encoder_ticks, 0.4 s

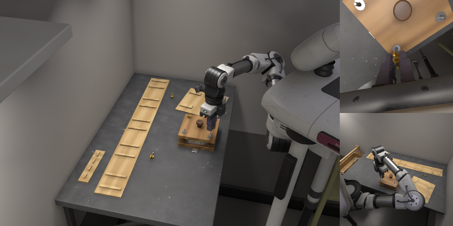R joints 49 104 -58 138 124 -100 85, 484 112 111, 0 -1 -100, 19 -98 1, 13. Torso joints 518. Base. Camera -222 960 987, 60 -53 -60, -66 -75 1
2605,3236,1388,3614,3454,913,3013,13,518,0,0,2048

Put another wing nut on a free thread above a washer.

2604,3234,1383,3617,3449,915,3015,0,518,0,0,2048
